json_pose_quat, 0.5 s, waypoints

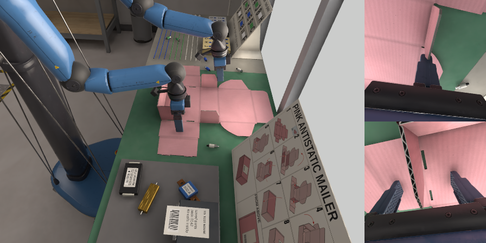R 515 -119 16, 10 0 -100, -1 100 0, 94. L 676 120 56, 15 0 -99, -1 100 0, 0. Base. Camera 569 -814 731, -5 69 -72, 100 8 1
{"right": {"position": [0.515, -0.119, 0.016], "rotation": [0.048, -0.006, 0.999, 0.001], "gripper": 0.094}, "left": {"position": [0.676, 0.120, 0.056], "rotation": [0.078, -0.007, 0.997, -0.001], "gripper": 0.000}, "base": [0.000, 0.000, 0.000]}

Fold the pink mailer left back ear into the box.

{"right": {"position": [0.515, -0.120, 0.003], "rotation": [0.048, -0.009, 0.999, 0.000]}, "left": {"position": [0.638, 0.119, 0.089], "rotation": [0.134, -0.008, 0.991, -0.001]}}
